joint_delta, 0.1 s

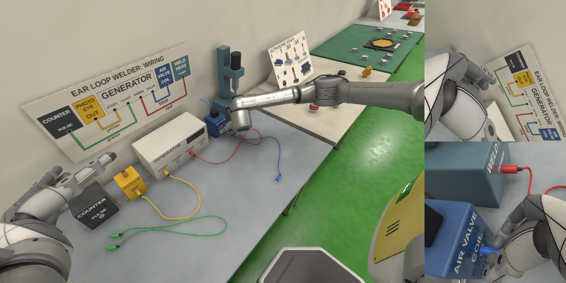R joints 57 35 -62 76 -151 78 -14, 755 -161 39, 65 31 -69, 1 -92 -40, 0, tips 18 39 122, 19 62 123, 7 48 68, -11 47 60. L joints 14 54 38 121 -107 82 -73, 534 385 475, 62 -77 -14, -66 -61 44, 104, tips 9 10 133, 25 -112 135, 6 -113 135, -11 -113 131. Torso joints 744. Base. Camera 242 347 704, 54 -45 -71, -69 -72 -7

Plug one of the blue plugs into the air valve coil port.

R500499500499500499499500t500499499i500500500m500499501r500500500 L499500501501501500500500 B500500500
